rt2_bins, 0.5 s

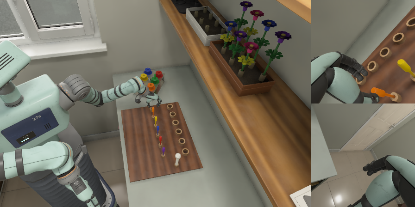R 481 38 363, 0 0 -100, 100 0 0, 81, tips 13 -10 103, 18 89 104, 3 90 105. L 153 599 138, 0 1 -100, -52 -86 0, 36, tips 13 -15 105, 18 -64 105, 4 -64 105. Base. Camera 800 37 1096, -50 45 -74, 66 75 1

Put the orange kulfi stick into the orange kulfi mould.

0 128 128 128 128 128 128 0 128 128 128 128 128 128 128 128 128 124 130 120 128 128 128 170 128 123 128 128 132 128 128 132 128 128 128 128
